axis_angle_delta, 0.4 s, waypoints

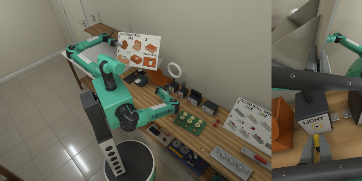R 647 226 873, 70 33 -63, 32 -94 -14, 12. L 336 573 1347, 54 -81 -24, -64 -58 51, 3. Base. Camera -69 -954 2247, 21 69 -69, 91 -40 -12

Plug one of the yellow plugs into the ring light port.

right position: 0.1 -0.1 -0.3; rotation: 0.45 -0.70 -0.56 0.1; gripper: 0.0
left position: 0.0 0.0 0.1; rotation: -0.74 -0.67 0.01 0.9; gripper: 0.0
base: 0.0 0.0 0.0
